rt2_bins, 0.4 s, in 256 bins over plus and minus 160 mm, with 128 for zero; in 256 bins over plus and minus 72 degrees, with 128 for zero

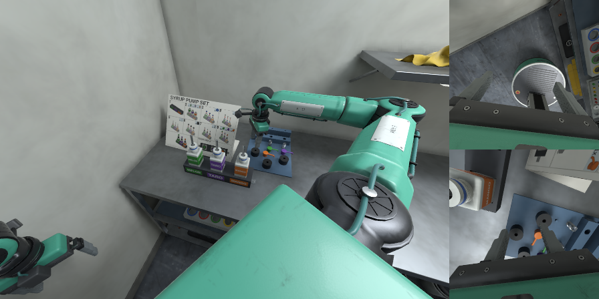R 440 -508 163, 0 1 -100, 87 -49 0, 57. L 436 232 119, 0 0 -100, 0 -100 0, 110. Base. Head -40 44. Camera 117 -53 630, 55 -46 -70, -64 -77 0

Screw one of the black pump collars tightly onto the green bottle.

0 145 91 65 128 128 153 111 128 128 128 128 128 128 0 128 128 128 128 128
